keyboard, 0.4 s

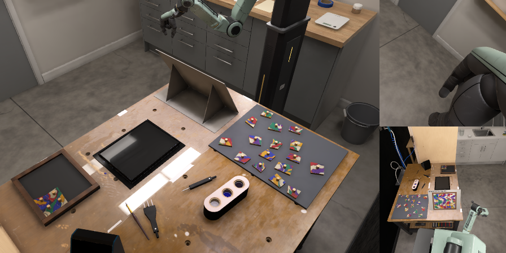R -122 863 1686, 0 100 0, -80 0 60, 17, tips 19 31 149, 20 82 150, 8 53 89, -13 48 80. Base. Camera 1027, 0 69 72, 100 0 0

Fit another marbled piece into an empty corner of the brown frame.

> s1 B -30 1 -2.6
